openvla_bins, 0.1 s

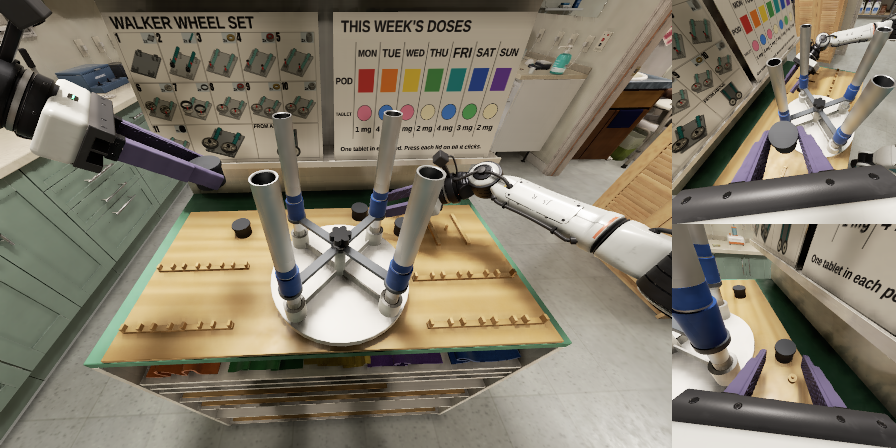R 119 -50 660, -75 16 64, 43 -62 66, 64. L -202 -83 374, 59 21 78, 58 57 -58, 48. Base. Head -3 44. Camera 494, 0 -72 -69

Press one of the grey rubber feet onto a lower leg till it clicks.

126 128 131 128 128 128 127 139 125 113 128 138 138 75 128 128 128 128 128
